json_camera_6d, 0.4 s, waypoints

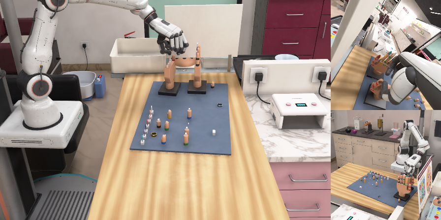R 41 -262 1753, 13 89 44, 92 5 -38, 12, tips 25 43 155, 25 90 157, 9 62 105, -14 57 94, -30 55 84. Base. Camera 823, -2 -86 -50
{"arm": {"position": [0.041, -0.262, 1.753], "rotation": [0.363, -0.451, 0.815, 0.923, 0.054, -0.381], "gripper": 0.012, "thumb": [0.025, 0.043, 0.155], "index": [0.025, 0.090, 0.157], "middle": [0.009, 0.062, 0.105], "ring": [-0.014, 0.057, 0.094], "little": [-0.030, 0.055, 0.084]}, "base": [0.000, 0.000, 0.000]}

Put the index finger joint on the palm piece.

{"arm": {"position": [0.055, -0.177, 1.619], "rotation": [0.324, -0.466, 0.824, 0.939, 0.052, -0.340], "gripper": 0.012, "thumb": [0.025, 0.043, 0.154], "index": [0.025, 0.090, 0.157], "middle": [0.009, 0.062, 0.106], "ring": [-0.014, 0.057, 0.093], "little": [-0.030, 0.055, 0.084]}, "base": [0.000, 0.000, 0.000]}
